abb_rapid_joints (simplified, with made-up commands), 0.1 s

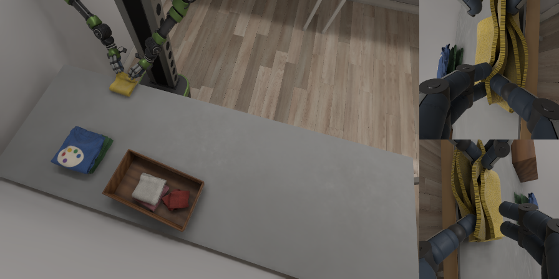R joints -66 -33 87 -26 -24 60, 264 -27 831, 79 53 -30, 36 0 93, 21, tips 0 -19 146, 12 18 147, -12 19 147. L joints -44 -35 87 5 -18 12, 275 60 825, 79 -53 -31, -36 0 -93, 0, tips 0 8 147, 12 -6 148, -12 -6 148. Torso joints 788. Base. Camera 887 732 1835, -33 -9 -94, -28 96 1
T_ROB_R: MoveAbsJ [-66.4,-33.2,87.4,-26.4,-24.2,60.4], v10, fine, tool0;
T_ROB_R: g_MoveTo 20.8;
T_ROB_R: Set_thumb [0.0,-19.4,145.6];
T_ROB_R: Set_index [11.5,18.5,146.6];
T_ROB_R: Set_middle [-11.5,18.5,146.7];
T_ROB_L: MoveAbsJ [-44.2,-35.0,86.7,5.3,-18.2,12.4], v10, fine, tool0;
T_ROB_L: g_MoveTo 0.0;
T_ROB_L: Set_thumb [0.0,8.1,146.8];
T_ROB_L: Set_index [11.5,-5.7,147.8];
T_ROB_L: Set_middle [-11.5,-6.2,147.9];
Set_torso [787.6];
Set_base [0.0,0.0,0.0];

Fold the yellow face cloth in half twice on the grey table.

T_ROB_R: MoveAbsJ [-67.3,-33.2,87.4,-27.3,-24.5,62.0], v40, fine, tool0;
T_ROB_R: g_MoveTo 20.4;
T_ROB_R: Set_thumb [0.0,-20.0,145.8];
T_ROB_R: Set_index [11.5,19.0,146.6];
T_ROB_R: Set_middle [-11.5,18.6,146.8];
T_ROB_L: MoveAbsJ [-44.2,-35.0,86.7,5.4,-18.3,12.4], v10, fine, tool0;
T_ROB_L: Set_thumb [0.0,-8.0,139.4];
T_ROB_L: Set_index [11.5,6.2,142.4];
T_ROB_L: Set_middle [-11.5,5.6,142.6];
Set_base [-0.1,0.0,0.0];
